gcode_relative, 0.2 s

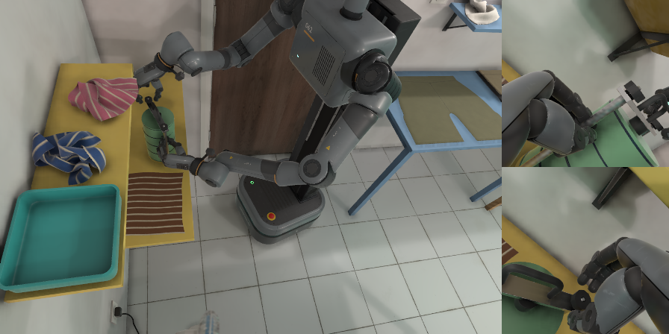R 631 -205 236, 5 -2 -100, 98 -22 5, 35, tips 17 21 123, 26 72 124, 6 72 124, -13 40 66. L 618 -76 148, 2 -100 1, -100 -2 0, 0, tips 17 -42 123, 24 -53 124, 6 -51 124, -13 -56 120. Base. Camera 768 619 1026, -36 -45 -82, -88 45 14

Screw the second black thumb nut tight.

T1 G91 G1 X-0.3 Y0.8 Z-0.4 A0.3 B-0.2 C8.2 S34.4
